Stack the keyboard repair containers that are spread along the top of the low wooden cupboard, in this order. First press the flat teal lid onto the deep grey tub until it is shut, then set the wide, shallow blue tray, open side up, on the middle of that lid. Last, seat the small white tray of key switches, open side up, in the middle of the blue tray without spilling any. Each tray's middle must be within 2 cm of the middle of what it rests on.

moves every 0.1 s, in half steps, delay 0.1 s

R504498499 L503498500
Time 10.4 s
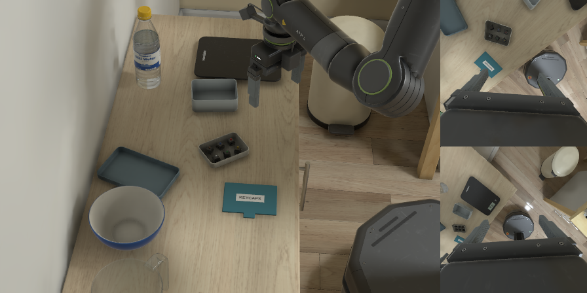C545 R554699662500600500576500565110e617671633 L527745539500600500576500565110e567688477

R504502499 L503502500
R504514499e498512504 L502514499e498518504
R504530499e497528502 L502528499e497532502
R502542499e498538501 L503540500e500544503
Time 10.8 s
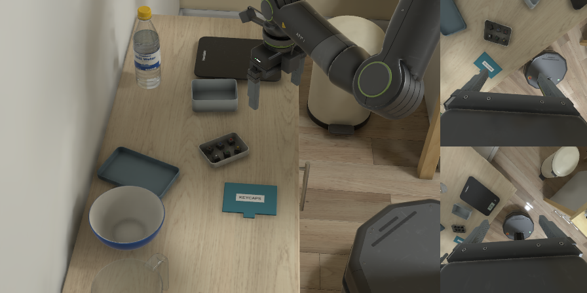C545 R555702662500600500576500565110e617672633 L527748539500600500576500565110e567689478

R502550499e500540500 L503550500e505550507
R504546499e498540501 L502546499e502546506
R504540499e500538503 L504540499e500544503
R504540499e498538504 L504540499e500544503
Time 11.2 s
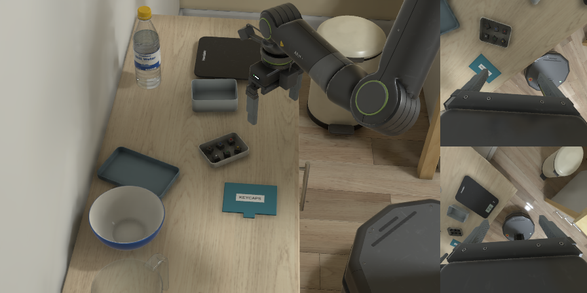C545 R554712662500600500576500565110e617682633 L527758539500600500576500565110e568699478

R504538499e498536504 L503538500e498544504
R503536500e498536504 L503536500e497540502
R503538500e498536504 L503538500e497542502
R504538499e497538502 L502538499e497542502
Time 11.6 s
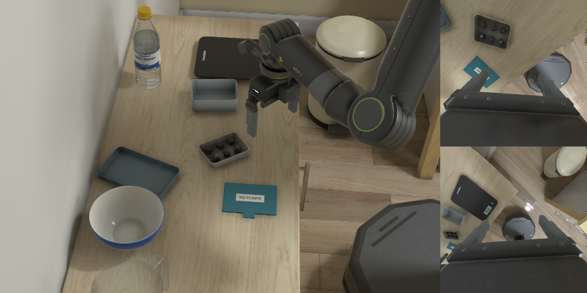C545 R554721662500600500576500565110e617691633 L528767539500600500576500565110e568708478

R503530498e495534503 L502530499e492536499
R503514498e496520505 L503514500e492524499
hold
L502498499
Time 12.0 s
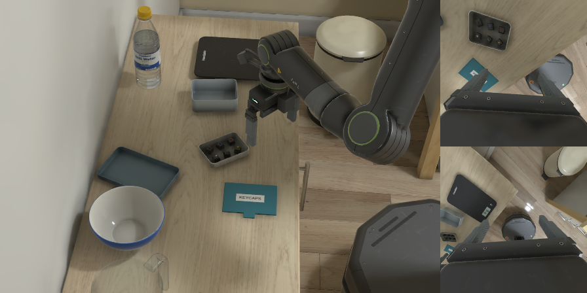C545 R554727662500600500576500565110e617698633 L528772539500600500576500565110e567715477

hold
hold
R503500500 L502500499
R503500500 L499500491500494500500
L495502479500486500500
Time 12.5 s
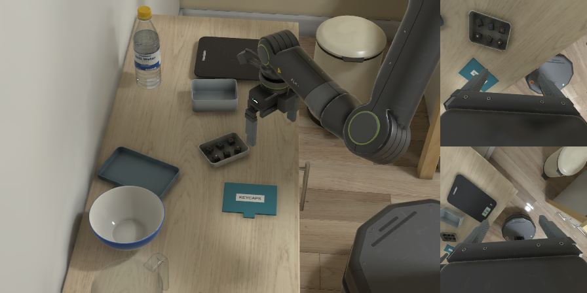C545 R554727662500600500576500565110e617698633 L528772539500600500576500565110e567715477

L490504465500476500500
L486506456501470502500
L484508450501466502500
L485510447500462500500
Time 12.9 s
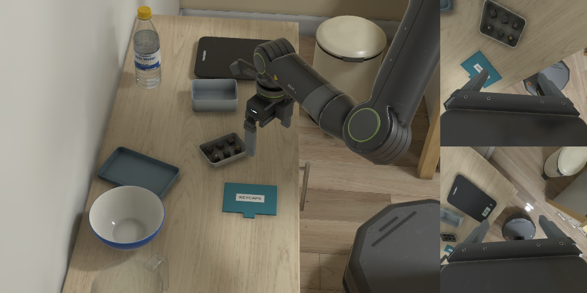C545 R554727662500600500576500565110e617698633 L525773532500600500564500577110e565709472

L485508447500462500500
L482508447500464500500
L482508447500464500500
L482506447498464501500
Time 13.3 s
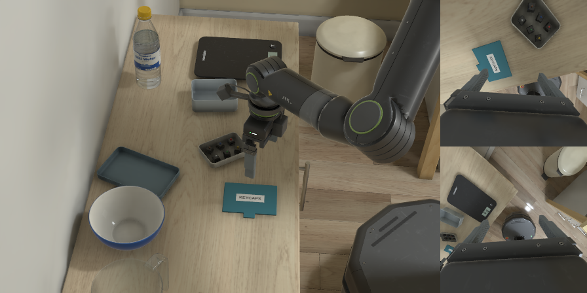C545 R554727662500600500576500565110e617698633 L521776521500600500540500592110e563700465

L484506450500466503500
L487506453501468502500
L490504465500476500500
L495502479500486500500
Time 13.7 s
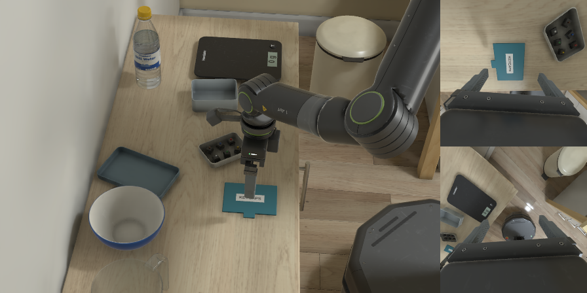C545 R554727662500600500576500565110e617698633 L517778510500600500514500599110e562692460

L499500491500494500500
L502498496500498500500
hold
hold
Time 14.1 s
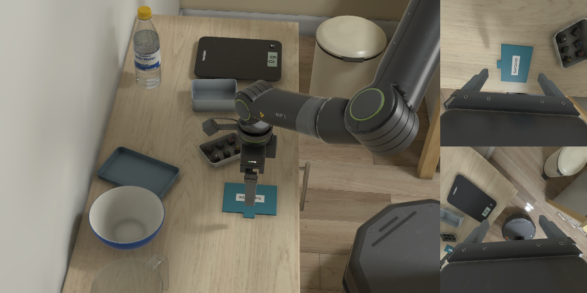C545 R554727662500600500576500565110e617698633 L516778507500600500507500600110e562691460

hold
hold
hold
L504498499
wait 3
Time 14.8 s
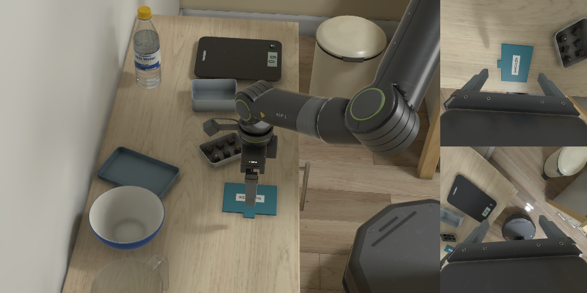C545 R554727662500600500576500565110e617698633 L516778507500600500508500600110e562690459

L503518500498498501500
L503538500
L503552500
L502558499
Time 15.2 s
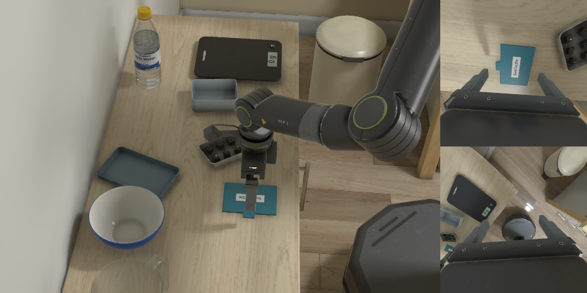C545 R554727662500600500576500565110e617698633 L516784507500600500507500600110e564695461

L503546500
L503528500
L502512499
hold
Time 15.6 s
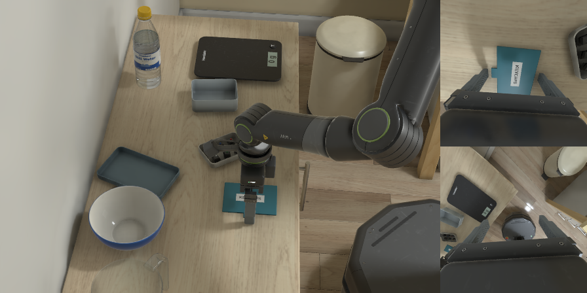C545 R554727662500600500576500565110e617698633 L516793507500600500507500600109e568705466

hold
L502500499500500500474
hold
hold
hold
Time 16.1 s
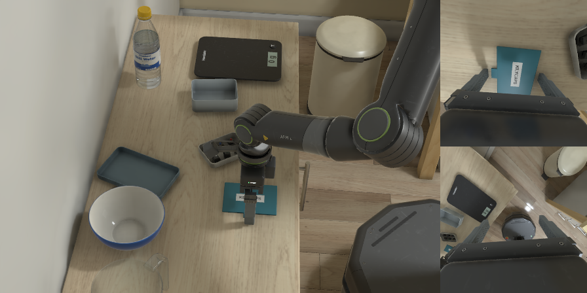C545 R555727662500600500576500565110e617698633 L516793507500600500507500600104e568705466

hold
hold
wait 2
L502482499
L501460502
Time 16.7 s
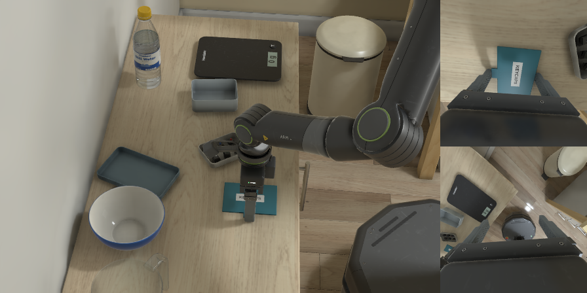C545 R554727662500600500576500565110e617698633 L516793507500600500507500600095e568705466

L500432510
L497418527500498500500
L488432555
L480456583500496500500
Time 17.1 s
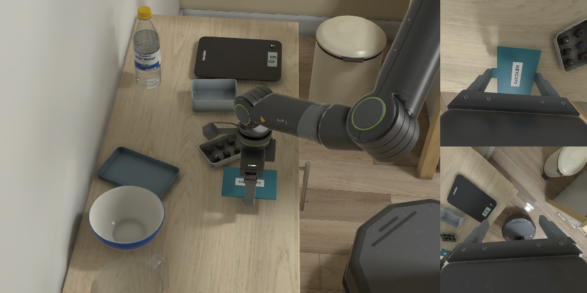C545 R554727662500600500576500565110e617698633 L515780509499600500506500600095e563695462

L474480599500496500500
L474496602500496500500
L474502602500494500500
L474502602
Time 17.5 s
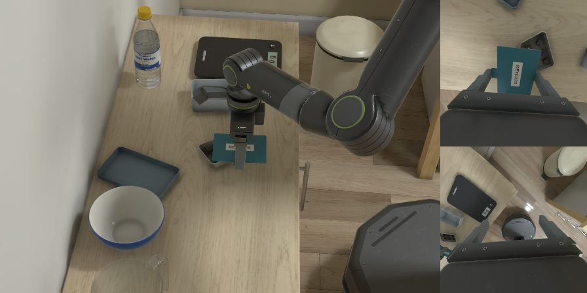C545 R554727662500600500576500565110e617698633 L510775530500600500503500600095e557706475

L472502603500496500500
L474502602500496500500
L475502603500496503500
L474502602500494503500
